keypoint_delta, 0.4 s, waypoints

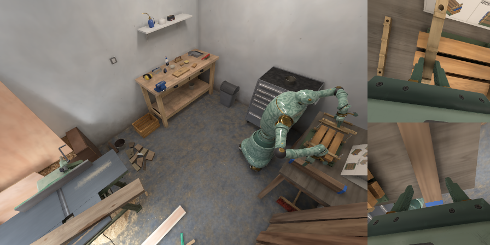R 983 1306 596, 0 100 0, -73 0 -69, 75. L 1409 1214 916, 26 93 -27, -73 1 -69, 23. Base. Camera 2236, -6 75 66, 100 8 0

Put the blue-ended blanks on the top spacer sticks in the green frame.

R500500500500499501500499501 L489503491506500505491501491 B500500500
